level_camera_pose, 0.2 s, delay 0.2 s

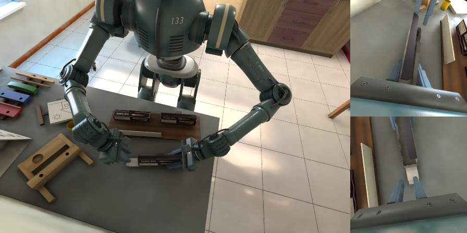R -148 632 254, 39 92 1, 5 -1 -100, 25. L 18 651 245, -75 66 -2, -2 1 100, 35. Base. Camera 680, 5 82 58, 100 -6 0
R463658313539592501505499400025 L504663311425566498498501600035 B500500500

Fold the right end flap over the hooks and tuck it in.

R456659313535594501505500400025 L504663311425566498498501600032
